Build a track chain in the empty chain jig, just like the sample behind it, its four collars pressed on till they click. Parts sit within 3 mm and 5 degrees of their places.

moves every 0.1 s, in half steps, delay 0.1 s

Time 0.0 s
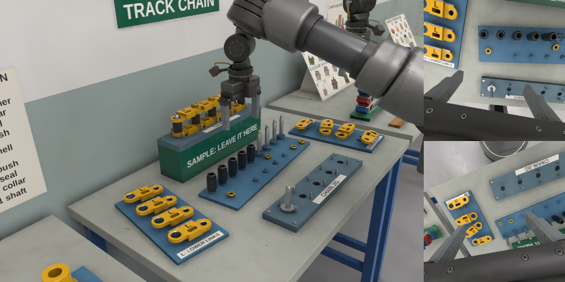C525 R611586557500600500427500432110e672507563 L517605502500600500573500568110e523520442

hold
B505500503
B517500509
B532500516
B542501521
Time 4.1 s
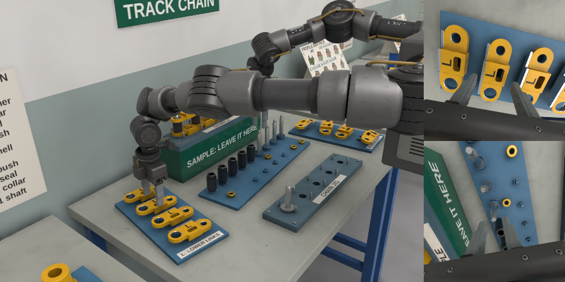C525 R537635567500600500576500435029e597545555 L451654483499600502563502423062e499563445

hold
hold
hold
R500512500
R500526500
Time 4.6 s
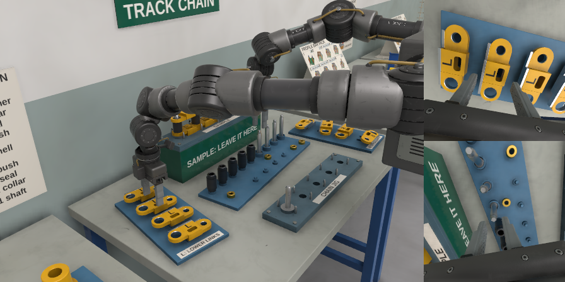C525 R537635567500600500576500435029e596545555 L451654483499600502563502423062e499563445

R500546500
R500556502e494550498
R500556500e494550498
R500542500e496538498
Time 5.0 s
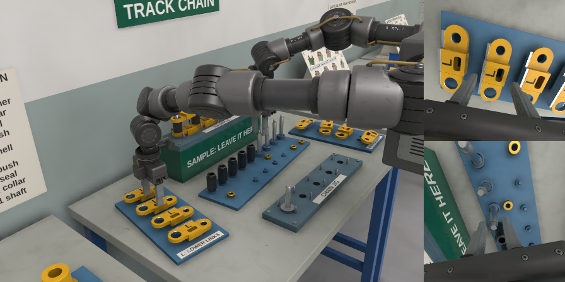C525 R538645567500600499576500435029e595553554 L451654483499600502563502423062e499563445

R500522500
R502510500502500500471
hold
R502502500
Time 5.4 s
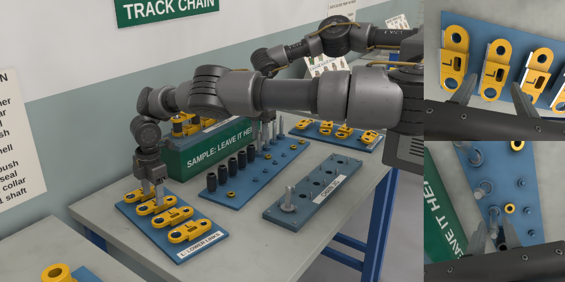C525 R538648567500600500576500435017e595556554 L451654483499600502563502423062e499563445

hold
R500498500
R500486500
R500470500
R502454498
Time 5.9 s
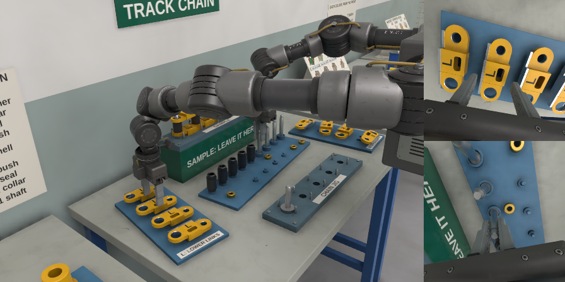C525 R538647567500600500576500435015e595554554 L451654483499600502563502423062e499563445

R504448488
R513454460
R524464431
R535474399
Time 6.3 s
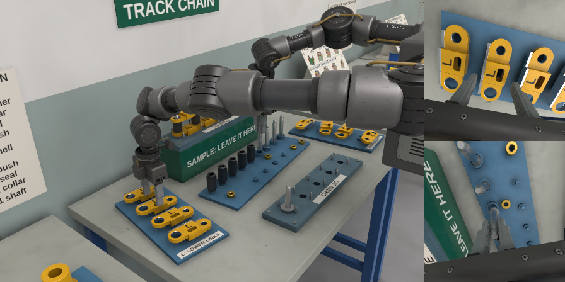C525 R539639562500600501576501435015e598547557 L451654483499600502563502423062e499563445

R542478381
R546484369e508476504
R546488367
R546492365
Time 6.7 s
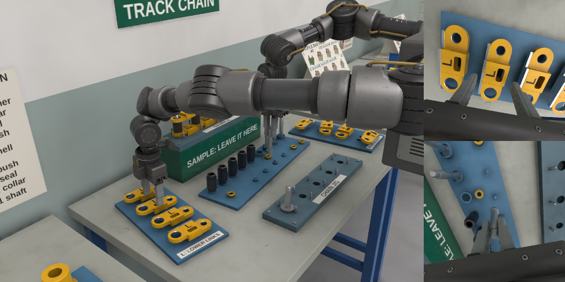C525 R547635540499600501576501435015e600542559 L451654483499600502563502423062e499563445

R546494365e479488467
R548498367e473480455
R548502367e466486443
R546506373e466500445
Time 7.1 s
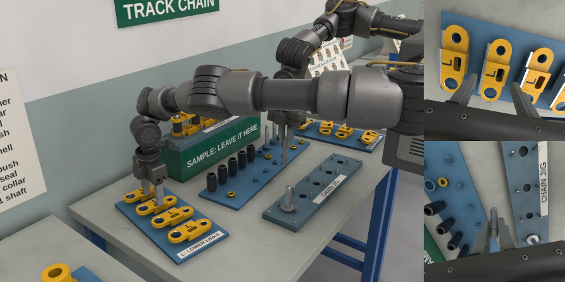C525 R555634515500600501576501435015e595539551 L451654483499600502563502423062e499563445

R540512383e464512441
R531520415
R520528447
R509534476
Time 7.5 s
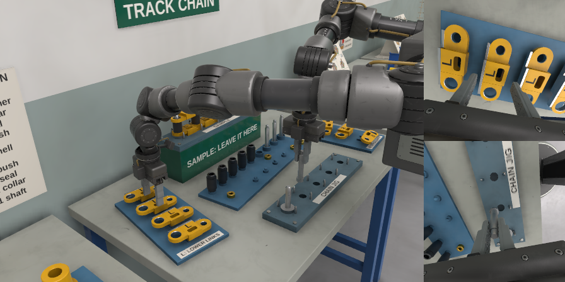C525 R562637495500600501576501435015e590543542 L451654483499600502563502423062e499563446

R502534492
R500524500
hold
hold
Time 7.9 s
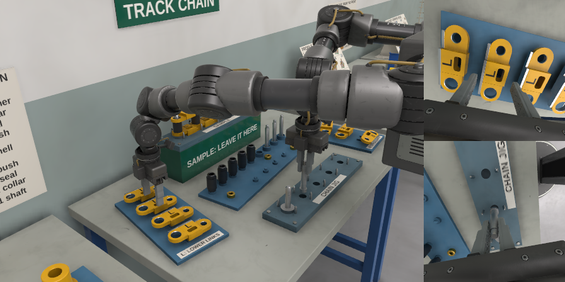C525 R562643494500600500576500435015e589547541 L451654483499600502563502423062e499563445

hold
hold
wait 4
L500514502498500500500
L498528504
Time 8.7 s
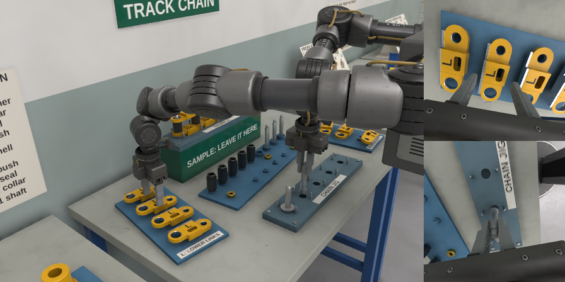C525 R562642494500600501576500435015e589547541 L451654483499600502563502423062e499564446

R500498502 L500538504
R500500502 L498536502
R500508500 L500526500
R500518498 L500514498500500502460
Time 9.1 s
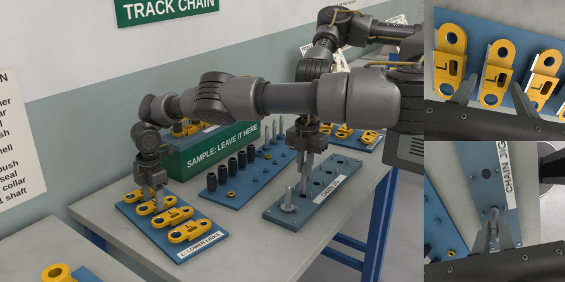C525 R562643494500600500576500435015e589547541 L451661484499600501563501423062e502570450

R502522498 L500504498500500502460
R502520500 L502500500500500500460
R500520500 L500500500500500500460
R500518500 L500500500500500500490
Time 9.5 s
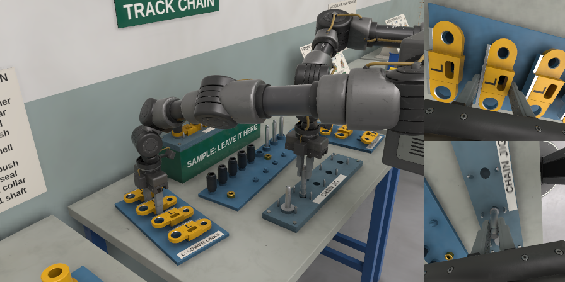C525 R562647494500600500576500435015e588550541 L451662483498600501563501423050e502570450

R500514500 L500500500500500500490
R500508500500500500513 L500496500500500500490
L502484500
L506464500
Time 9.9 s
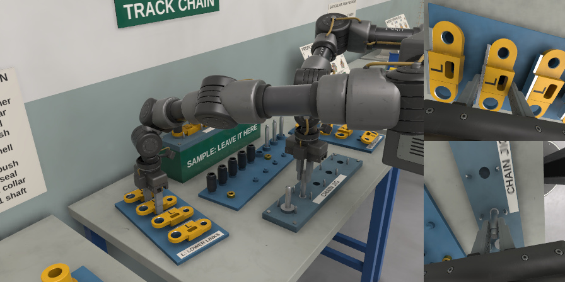C525 R562649494500600500576500435021e588552541 L451662483498600501563501423050e502570450

L530436501500498500500
R504496500 L560416502
R504484498 L596408501500496498500
R504466498 L618414502500494498500
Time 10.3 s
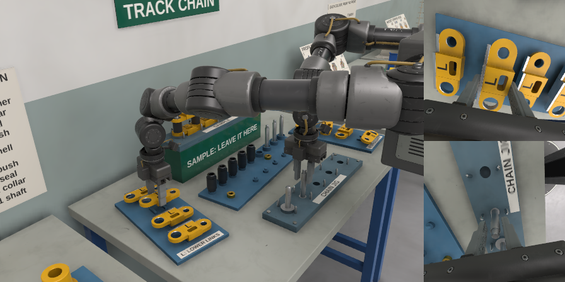C525 R562649494501600500576500435028e588551541 L457651484498600500564501423050e495557437

R502446500 L632428502500494498500e484440433
R500434506 L636442500500494498500e493442456
R495442522 L640454500500494498500e501446478
R493458544 L644460500500492496500e506450496
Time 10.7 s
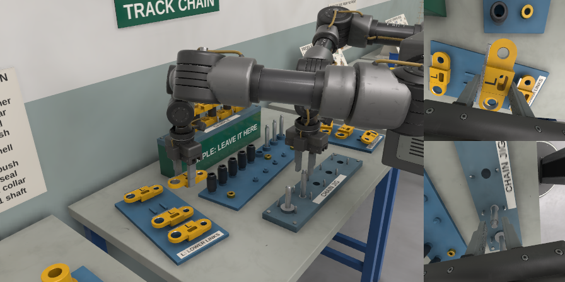C525 R562641494500600500576500435028e589546542 L478639484498600500567502426050e493548428

R486474580 L646468501500492496500e508464508
R481480611 L646472501498492496500e509474520
R476488633 L646480503498492498500e517468541
R474492639 L648484503498492498500e522462555
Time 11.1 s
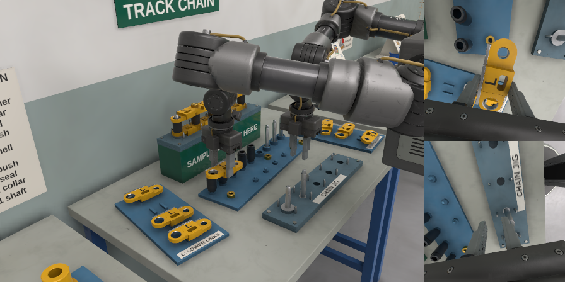C525 R559634510500600500576500435028e597539554 L508633483499600500571501429050e495540430

R476496639 L650490501500492498500e528474569
R476496639 L650498499500494496500e532494579
R474498637 L642508498498494496500e535504587
R472500637 L626516498498494498500e543510593
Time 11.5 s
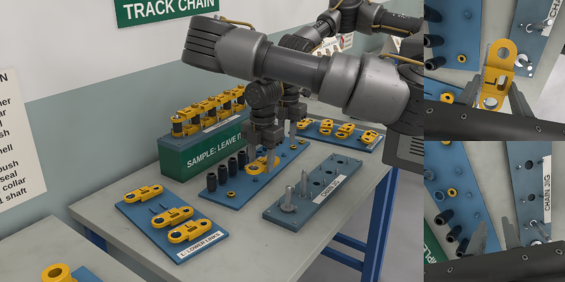C525 R555633533501600500576499435028e603539561 L533632484499600500574501433050e499536441

R472502637500500502500 L596516501498494498500e536512575
R474504637 L566512500e524512551
R476506631 L534506499500498498500e513508524
R476508617 Le508502510
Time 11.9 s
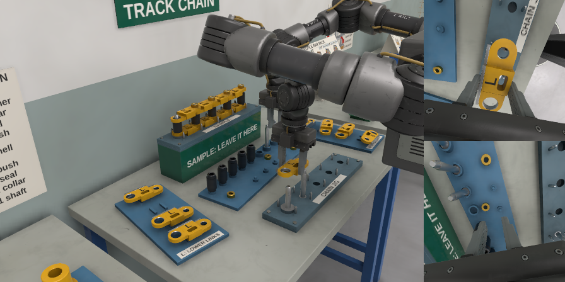C525 R549634563500600499576499435028e606541566 L553635484500600499576500435050e507539456

R481508587
R488506558
R495504526
hold
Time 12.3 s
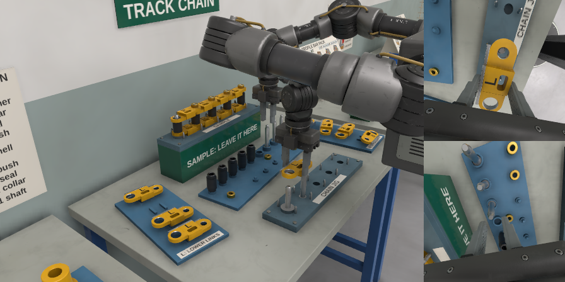C525 R546635579500600499576500435028e604544564 L553635483500600500576500435050e507539456

R500500500
hold
hold
hold
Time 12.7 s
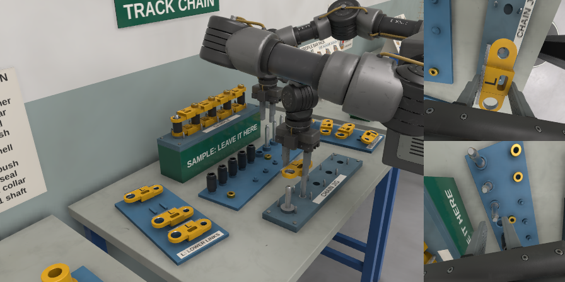C525 R546635579500600500576500435028e604544564 L553635483500600499576500435050e507539456

hold
hold
R502500498
hold
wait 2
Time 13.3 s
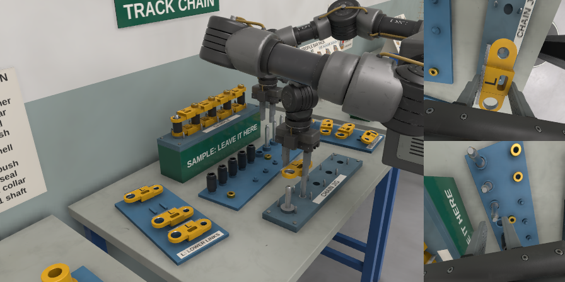C525 R546635579500600500576500435028e604544564 L553635483500600499576500435050e507539456

L500510500502500500500
R502502498 L500522500
R502512498 L500532500
R502524496 L500528500
R502544498 L502524500
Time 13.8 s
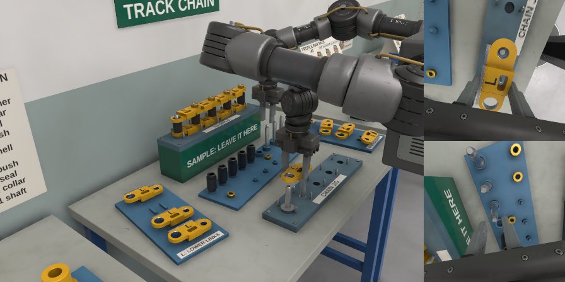C525 R546636579500600500576500435028e604545564 L553639484500600500576500436050e506543457

R500554500 L502520500
R500554500 L502530500
R500540500 L500542500
R500524498 L500554498
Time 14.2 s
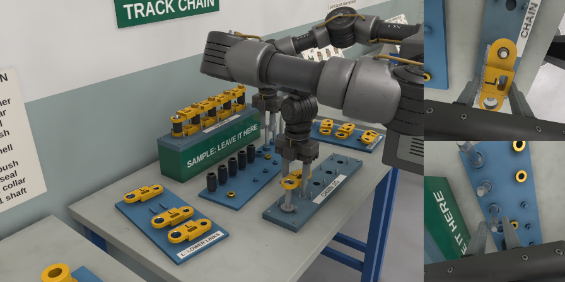C525 R546646579500600500576500435028e602553563 L553646484500600500576500435050e506550458

R500510500500500500472 L500556498
L500552498e502540506
R502500500 L500542498
L502532500
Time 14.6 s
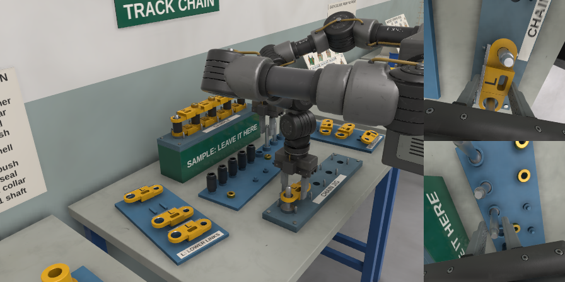C525 R546648579500600500576500435021e602554563 L553657483500600500576500435050e506559459

L502524500
L500516500
R500496498 L500510498500500500512
R500484498 L500504500
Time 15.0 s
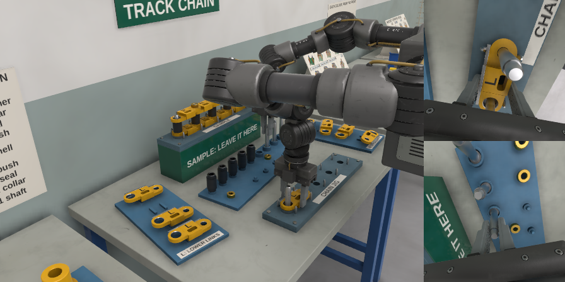C525 R546648579500600500576500435015e602554563 L553662483500600500576500435050e507562459

R500470498
R502452498
R506444490 L500496498
R517446463 L500482498
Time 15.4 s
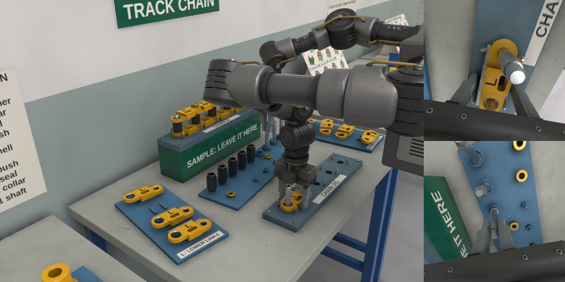C525 R546644579500600500576500435015e603551564 L553662484500600500576500435062e507563459

R530458433 L500460498
R545468403e537454529 L496424498
R554476388 L484394492500502500500
R558482378 L455388481500504500500
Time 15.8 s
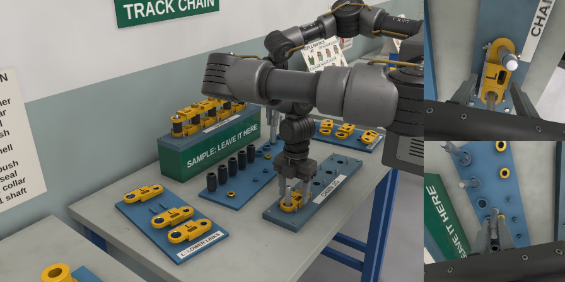C525 R551636568500600500576500435015e609542568 L553655483500600500576500435062e506557459

R558490374 L423400466500506500500
R556494374 L391434453500506500500
R554498374e486494486 L372468446500508500500e452470360
R554502374e475496475 L364502442500510500500e460498363
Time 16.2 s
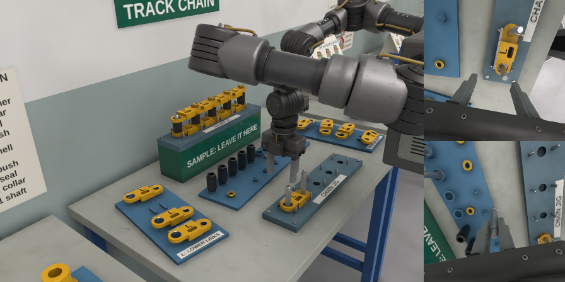C525 R563633542499600500576501435015e611539570 L537636477500600501574501433062e497540436

R556504376 L364520444500510500500e468516373
R556510382 L368534444500508500500e477528389
R549516395 L370542446500508502500e485530405
R536524421 L370548446500508502500e490532420
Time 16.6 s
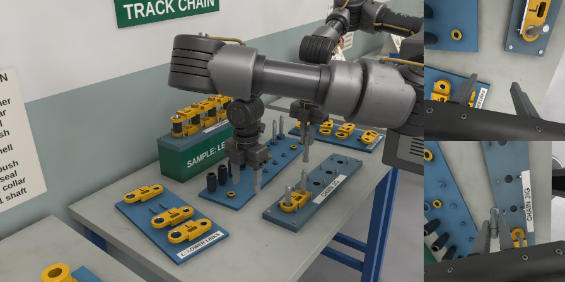C525 R573634519500600500576501435015e604540563 L512640466501600501570500428062e492544413

R521530453 L372554446500510502500e494534434
R511534480 L378556448500508502500e497532454
R504536494 L387552454500508502500
R500522500 L415540467500506502500
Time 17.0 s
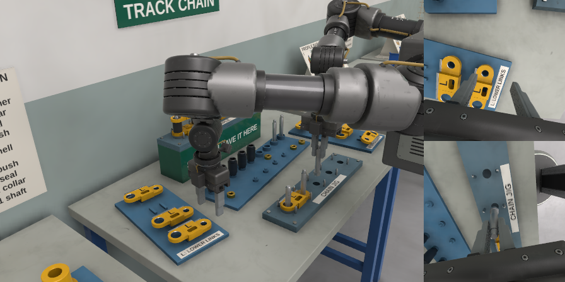C525 R577639511500600500576500435015e601544560 L490648457500600501566500425062e491548404

L443526478
L472514489
R502498500 L490504496
hold
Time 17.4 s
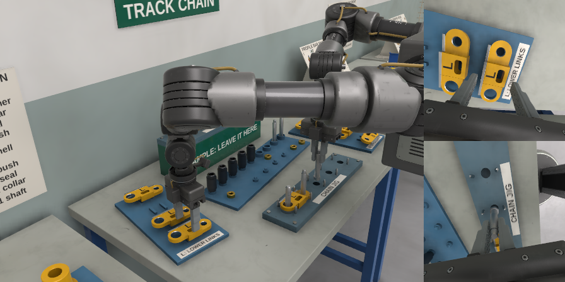C525 R577642511500600500576500435015e600546560 L477654452500600501563501423062e491552402

hold
hold
hold
L500514500
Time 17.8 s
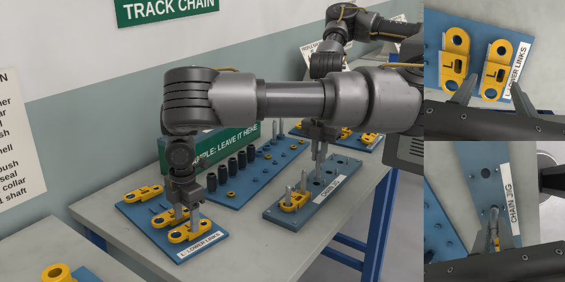C525 R577642511500600500576500435015e600546560 L477654452500600501564501423062e491552402

L500526500498502502500
L500536500
R500500500 L500534502
R500510500 L500526502
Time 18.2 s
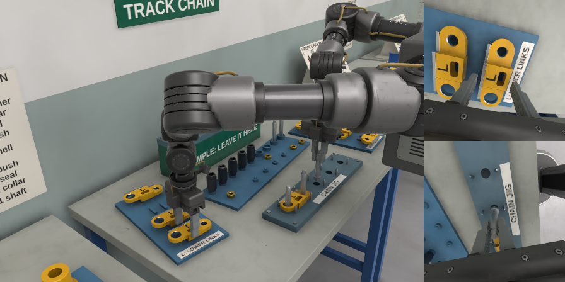C525 R577642511500600500576500435015e600546560 L477659452499600500563500422062e490554403

R500520498 L502514500500500500460
R500524498 L502504500500500500460
R500522500 L502500500500500500460
R500520500
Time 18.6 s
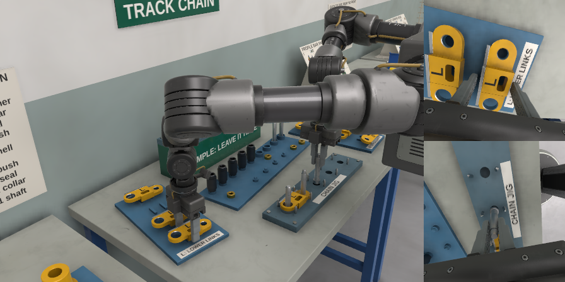C525 R577646511500600500576500435015e600549560 L477662453499600500563500422062e490557404

R500518500 L500498500500500500460
R500514500 L500498500500500500460
R502510500500500500513 L500496500500500500490
L500484500500500500490
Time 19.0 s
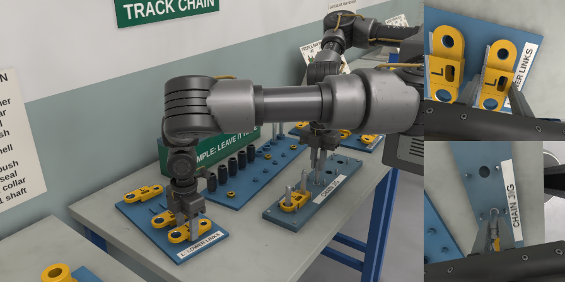C525 R577649511500600500576500435015e599552560 L477662453499600500563500422050e490557404

L504468502500500500490
L522452513502498500500
R502496500 L547440525
R502482500 L579432542500496500500
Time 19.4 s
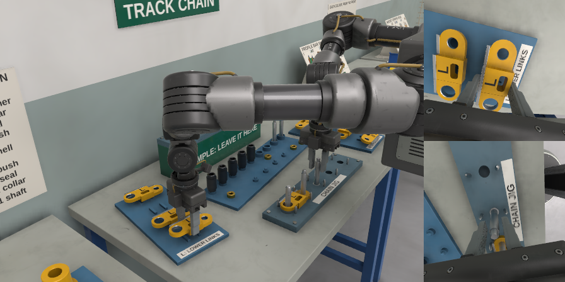C525 R577650510500600500576500435028e599552560 L481655454499600500564501423050e490553403

R502462502 L602430555500494500500
R502442502 L616434564500492500500
R500432506 L622438566500492498500
R497442526 L624444566500494498500
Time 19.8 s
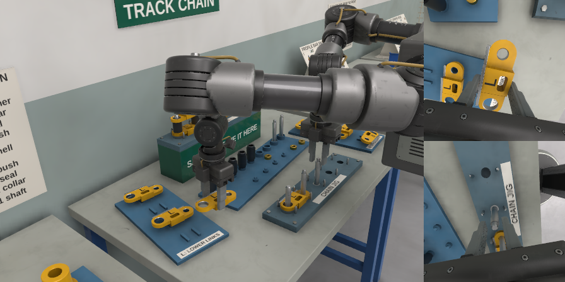C525 R577640511500600500576500435028e601545560 L501643465498600500567501426050e491547412

R492456556 L626448566500494498500e517466597
R489472596e554470552 L626456568500494498500e525466609
R484478626e566474560 L630460570500492498500e534468619
R482484643e570482560 L632468570500492498500e542476623
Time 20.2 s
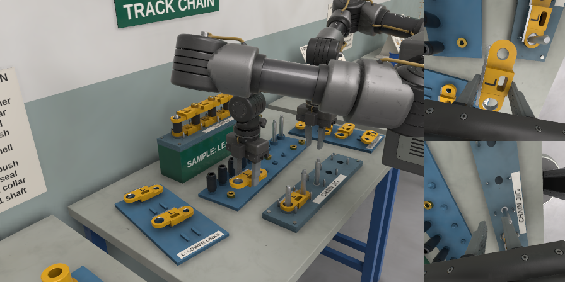C525 R575634523500600500576500435028e607540566 L521635476499600500570501428050e494542426

R479488645e564490552 L630474568500492498500e552480626
R479492645e557494542 L630482570500494498500e564486630
R477494645e545496533 L630492568500494498500e580474631
R479496645e533500523 L624504564500494498500e586482623
